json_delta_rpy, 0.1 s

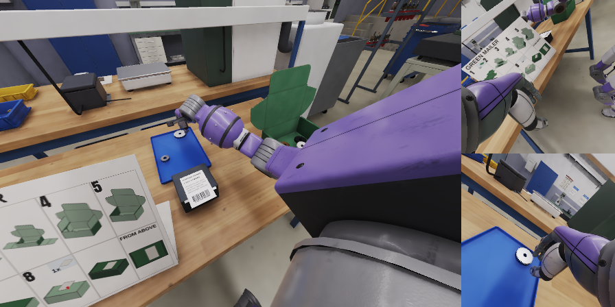R 675 -365 73, 23 -8 -97, 91 -32 25, 20, tips 15 29 124, 24 64 126, 6 64 125, -10 40 66. L 249 372 134, 0 0 -100, -57 82 0, 42, tips 15 -18 124, 21 -75 125, 4 -75 126, -13 -76 122. Base. Head -50 45. Camera 149 -62 484, 45 -54 -71, -77 -64 0

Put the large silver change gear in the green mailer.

{"right": {"position": {"x": 21.5, "y": -0.8, "z": -3.3}, "rotation": {"roll": -0.5, "pitch": -1.5, "yaw": 1.0}}}
